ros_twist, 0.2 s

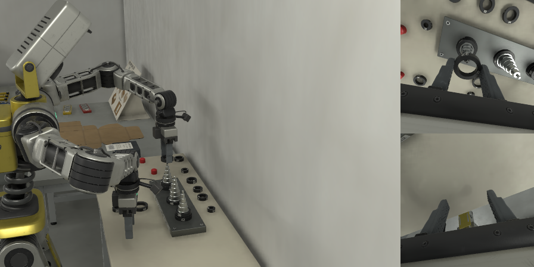R 277 -254 71, 0 0 -100, -26 -97 0, 68. L 479 65 142, 0 0 -100, 4 -100 0, 45. Base. Camera 51 -1527 813, 31 89 -33, 94 -33 0

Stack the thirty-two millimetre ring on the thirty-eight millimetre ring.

right_twist: {linear: {x: 0.000, y: 0.000, z: 0.000}, angular: {x: 0.00, y: 0.00, z: 0.00}}
right_gripper: {position: 0.068}
left_twist: {linear: {x: -0.001, y: 0.001, z: -0.023}, angular: {x: 0.00, y: 0.00, z: 0.00}}
left_gripper: {position: 0.035}
cmd_vel: {linear: {x: 0.000, y: 0.000}, angular: {z: 0.00}}
